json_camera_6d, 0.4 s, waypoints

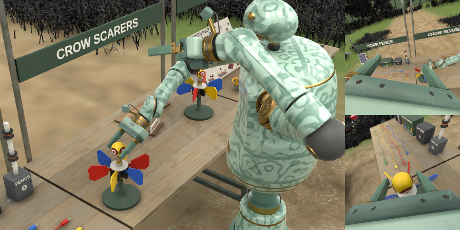R -204 128 1737, -64 76 -14, -62 -40 68, 74. L -13 -155 1219, -82 3 57, 57 0 82, 110. Base. Camera 1221, 0 -86 -51
{"right": {"position": [-0.204, 0.128, 1.737], "rotation": [-0.459, -0.518, -0.722, -0.618, -0.398, 0.678], "gripper": 0.074}, "left": {"position": [-0.013, -0.155, 1.219], "rotation": [-0.028, -0.999, 0.020, 0.568, 0.000, 0.823], "gripper": 0.110}, "base": [0.000, 0.000, 0.000]}

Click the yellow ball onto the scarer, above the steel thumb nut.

{"right": {"position": [-0.184, 0.107, 1.742], "rotation": [-0.457, -0.518, -0.723, -0.618, -0.399, 0.677], "gripper": 0.074}, "left": {"position": [-0.013, -0.155, 1.219], "rotation": [-0.028, -0.999, 0.025, 0.568, 0.004, 0.823], "gripper": 0.110}, "base": [0.000, 0.000, 0.000]}
